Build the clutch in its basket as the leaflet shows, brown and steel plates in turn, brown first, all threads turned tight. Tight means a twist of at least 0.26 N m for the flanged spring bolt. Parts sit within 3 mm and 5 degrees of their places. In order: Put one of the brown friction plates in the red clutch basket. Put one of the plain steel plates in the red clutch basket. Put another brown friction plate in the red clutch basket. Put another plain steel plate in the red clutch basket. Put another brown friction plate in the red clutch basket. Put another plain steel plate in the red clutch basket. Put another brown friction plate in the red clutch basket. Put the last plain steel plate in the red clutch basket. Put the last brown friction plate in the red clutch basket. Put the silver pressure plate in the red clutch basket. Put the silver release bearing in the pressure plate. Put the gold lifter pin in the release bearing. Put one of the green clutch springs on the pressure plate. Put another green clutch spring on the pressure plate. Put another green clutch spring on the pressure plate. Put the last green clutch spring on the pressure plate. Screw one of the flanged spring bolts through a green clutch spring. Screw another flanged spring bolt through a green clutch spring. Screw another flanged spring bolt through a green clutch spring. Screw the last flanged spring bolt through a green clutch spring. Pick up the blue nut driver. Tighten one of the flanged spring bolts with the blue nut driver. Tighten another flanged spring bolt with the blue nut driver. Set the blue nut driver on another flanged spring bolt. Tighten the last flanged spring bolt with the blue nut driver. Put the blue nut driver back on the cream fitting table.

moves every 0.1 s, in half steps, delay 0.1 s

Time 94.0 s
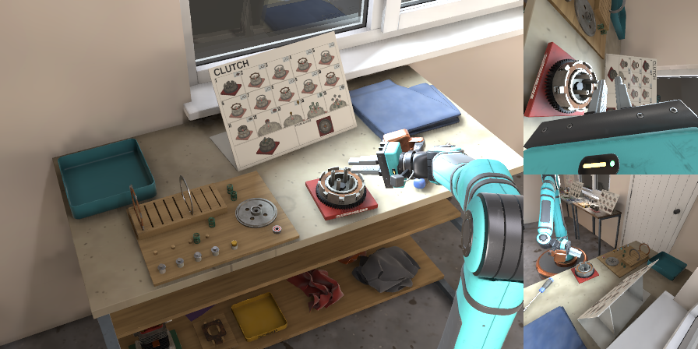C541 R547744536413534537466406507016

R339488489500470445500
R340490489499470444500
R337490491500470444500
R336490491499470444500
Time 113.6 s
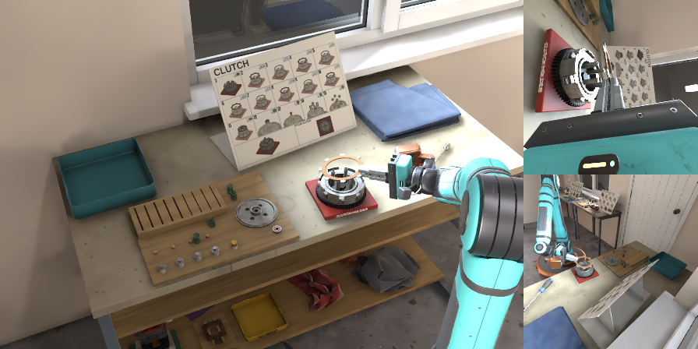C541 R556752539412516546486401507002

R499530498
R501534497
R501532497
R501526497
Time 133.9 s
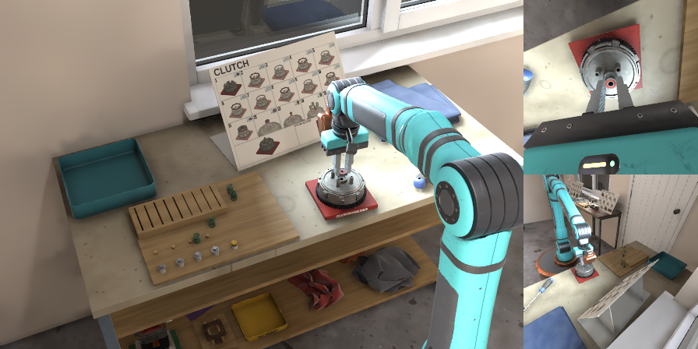C541 R546758545500600500405500470020

R501512498
R499512497
R499512497
R499510497
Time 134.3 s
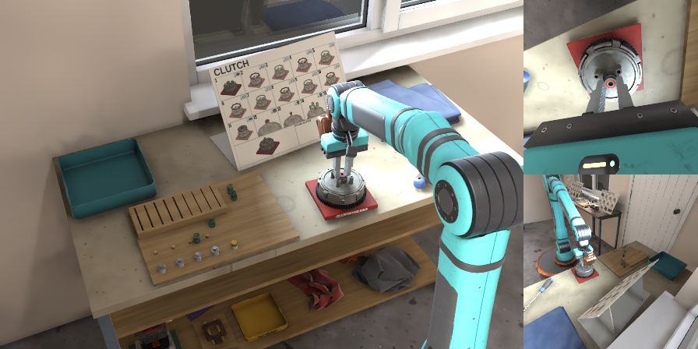C541 R546760545500600500405500470020

R501508498
R501498498
hold
hold
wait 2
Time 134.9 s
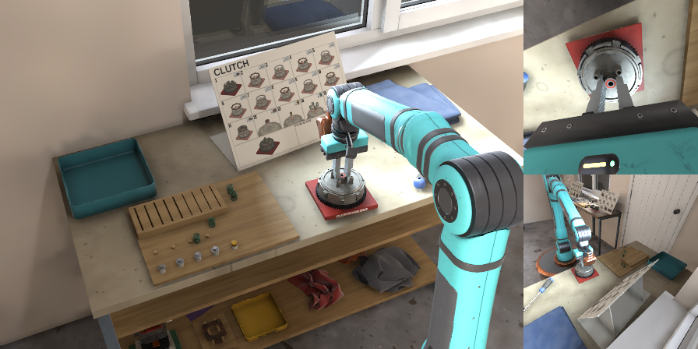C541 R546761545500600500405500470020

hold
R499490497
R499484497
R501476498
R501472498
R501478498
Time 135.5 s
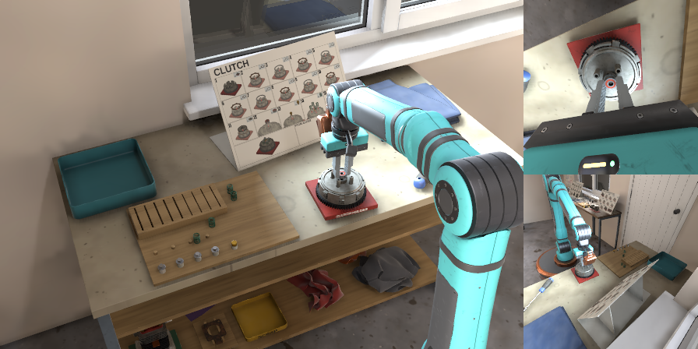C541 R546759545500600500405500470020

hold
hold
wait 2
R501500496
R501502496
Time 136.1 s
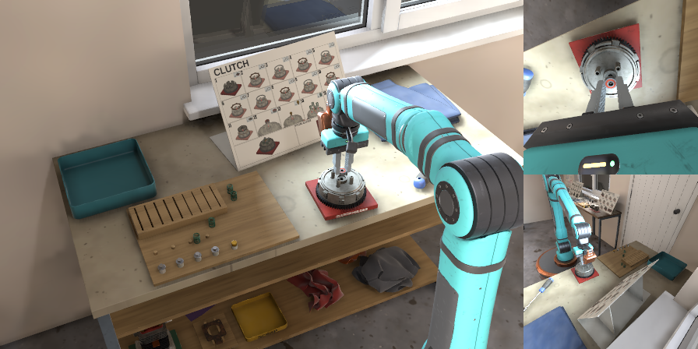C541 R546757545500600500405500470020

R501506498
R501510498
R501512498
R501512498
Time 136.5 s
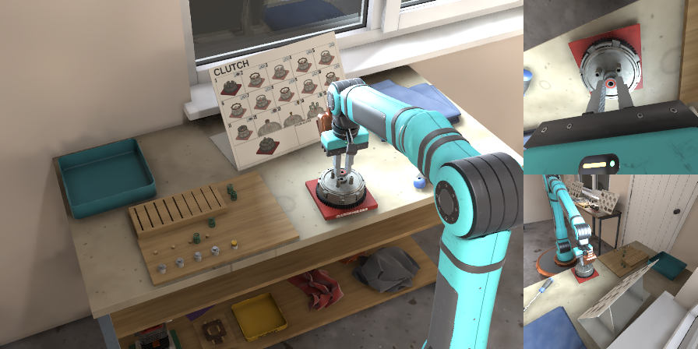C541 R546758545500600500405500470020

R499512497
R499512497
R499510497
R501506498
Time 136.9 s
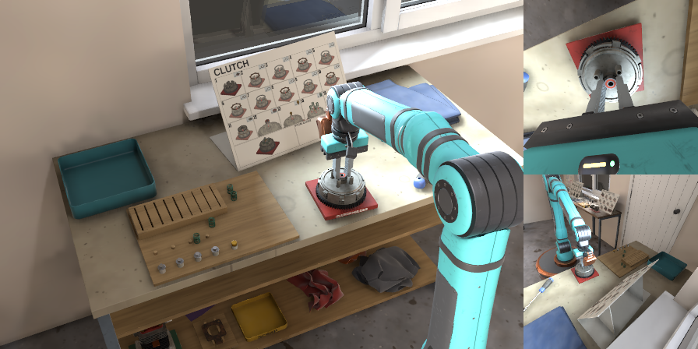C541 R546761545500600500405500470020

hold
hold
hold
R499498497500500500510
R499498497500500500509
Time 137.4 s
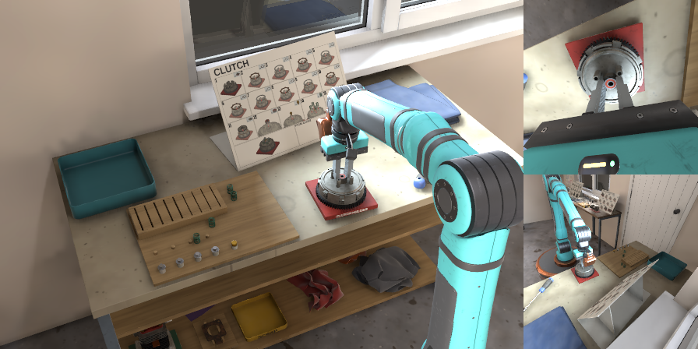C541 R547762545500600500405500470020

hold
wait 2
R501492498
R501484496
R492470491
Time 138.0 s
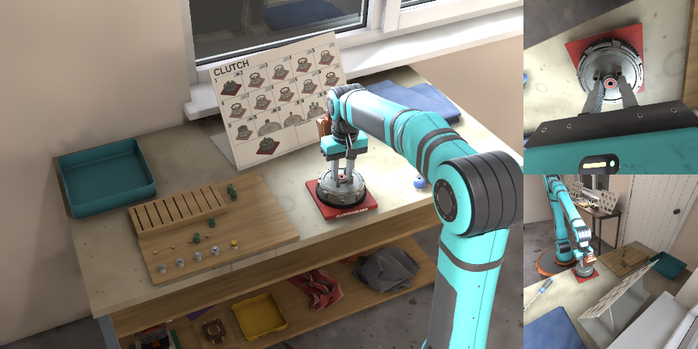C541 R546762545500600500405500470029

R480458483
R451458464
R421468444
R392484424
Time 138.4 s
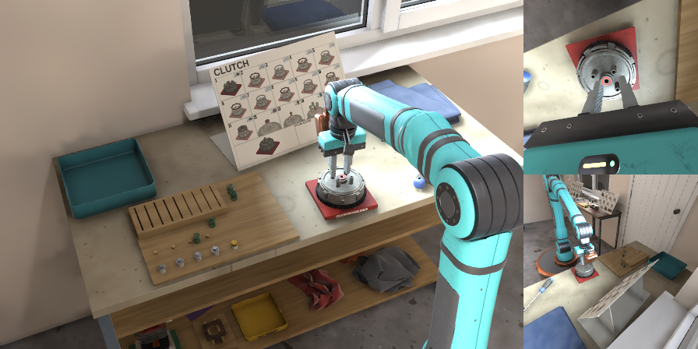C541 R543756543500600500405500470029

R373498412499500502500
R362508404
R359518401
R359524401
